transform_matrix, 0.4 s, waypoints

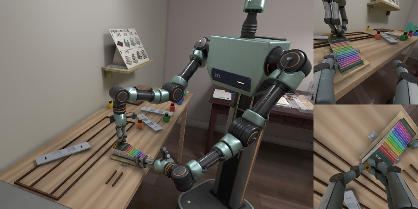R 620 -194 69, -1 0 -100, 15 99 0, 5, tips 0 -11 145, 12 11 146, -12 11 147. L 525 -53 33, -5 -98 -21, -100 5 0, 126, tips 0 75 145, 12 -74 147, -12 -74 147. Base. Camera 957 594 615, -52 -76 -39, -83 55 5
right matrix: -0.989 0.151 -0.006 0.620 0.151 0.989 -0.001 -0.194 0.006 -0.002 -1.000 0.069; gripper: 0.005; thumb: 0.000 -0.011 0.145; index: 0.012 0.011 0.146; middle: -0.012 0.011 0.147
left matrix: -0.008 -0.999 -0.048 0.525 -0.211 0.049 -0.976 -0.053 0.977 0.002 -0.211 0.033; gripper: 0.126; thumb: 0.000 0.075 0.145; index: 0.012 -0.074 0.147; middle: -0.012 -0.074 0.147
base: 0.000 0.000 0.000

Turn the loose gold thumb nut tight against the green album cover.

right matrix: -0.522 0.853 -0.006 0.618 0.853 0.522 0.004 -0.193 0.007 -0.003 -1.000 0.069; gripper: 0.000; thumb: 0.000 0.001 0.140; index: 0.012 0.003 0.143; middle: -0.012 0.001 0.143
left index: 0.012 -0.073 0.147; middle: -0.012 -0.074 0.146
base: 0.000 0.000 0.001
